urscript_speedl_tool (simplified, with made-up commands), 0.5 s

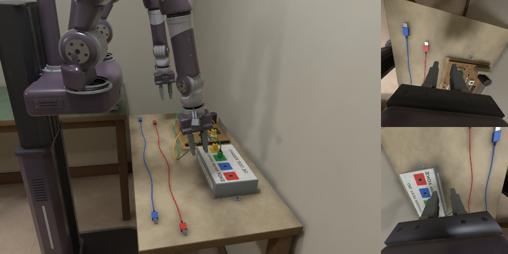R 44 445 797, 17 99 3, -96 17 -22, 30. L -100 459 1338, 11 99 2, 97 -11 23, 30. Base. Camera 605, 2 42 91, 100 -4 0

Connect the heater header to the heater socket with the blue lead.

right: speedl(in_tool([0.059, 0.169, -0.001, -0.08, 0.69, -0.02]), a=5)
right: rq_move(174)
left: speedl(in_tool([-0.004, -0.147, -0.001, 0.06, 0.68, 0.01]), a=5)
left: rq_move(174)
set_base([0.000, 0.000, 0.000])
